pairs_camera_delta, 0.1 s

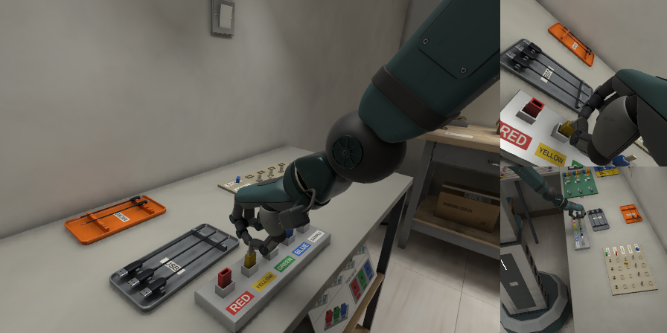R 2 124 434, -13 90 41, -67 -39 64, 0, tips 18 39 106, 20 52 108, 6 45 62. Base. Camera 328, 5 -94 -35

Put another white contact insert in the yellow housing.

position x=+0 y=+6 z=+2 rotation rx=-0.1 ry=+0.0 rz=+0.0 grip=+1 thumb thumb_x=+1 thumb_y=+5 thumb_z=-2 index index_x=+1 index_y=-4 index_z=-2 middle middle_x=+0 middle_y=+0 middle_z=+0 | base forward=+0 left=+0 turn_left=+0.0
